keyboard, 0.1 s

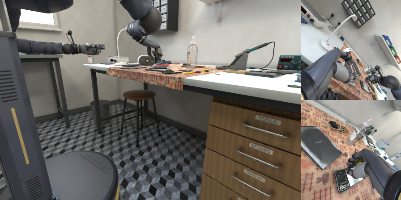R 31 40 975, 17 98 6, 98 -17 14, 7, tips 15 36 125, 24 58 125, 6 58 126, -10 40 66, -22 39 59. L -338 -49 1104, 95 0 -33, -33 0 -95, 35, tips 15 -22 124, 24 -72 125, 6 -72 125, -10 -40 66, -22 -39 59. Base. Camera 856, 0 29 96, 100 0 0

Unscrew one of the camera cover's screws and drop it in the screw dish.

R> x7 thumb 1 8 -2 index -1 -2 -1 middle 0 -3 -1 ring 0 0 -2 little 1 0 -2 L> x1
